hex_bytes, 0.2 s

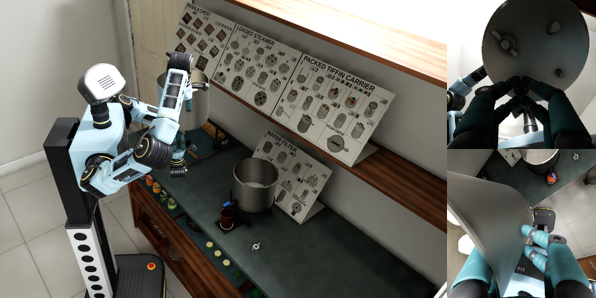R -116 706 1129, -2 95 30, 7 30 -95, 0, tips 19 -7 129, 19 7 131, -19 8 130, -19 -5 130. L -159 848 1184, 0 -100 1, -41 1 91, 0, tips 18 6 130, 19 -8 131, -19 -8 130, -19 7 130. Base. Camera 1317, 3 62 78, 100 -5 0

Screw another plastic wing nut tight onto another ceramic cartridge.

800800800800800800FFF8008008008008008008008008008008008008007F5812800800800FFF800800800800800800800800800800800800800800800
